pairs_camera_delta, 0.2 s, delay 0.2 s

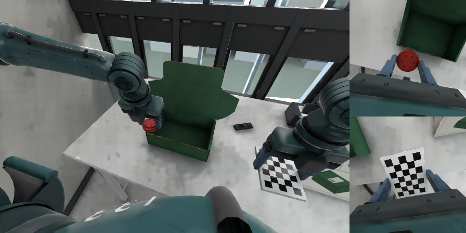R 259 130 347, 1 72 69, 96 18 -20, 89. L -82 21 462, 7 53 85, 96 20 -20, 54. Base. Head 16 44. Camera 520, 0 -72 -70

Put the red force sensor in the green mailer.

R: position x=+0 y=+0 z=-1 grip=-9 | L: position x=+0 y=+0 z=-1 grip=-10 | base forward=+14 left=+45 turn_left=-0.6
